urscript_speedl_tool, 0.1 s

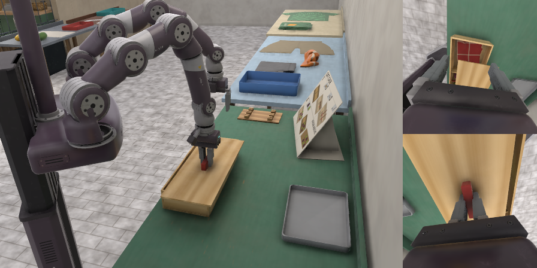R -9 676 1098, 1 100 0, -94 1 34, 18. L 34 574 1365, 0 100 0, 95 0 -32, 93. Base. Camera 809, -2 46 89, 100 4 0

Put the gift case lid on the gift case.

speedl(in_tool([-0.046, 0.127, 0.001, 0.00, 0.00, 0.00]), a=5) # right
rq_move(255) # right
speedl(in_tool([0.000, 0.000, 0.000, 0.00, 0.00, 0.00]), a=5) # left
rq_move(3) # left
set_base([0.000, 0.000, 0.00])
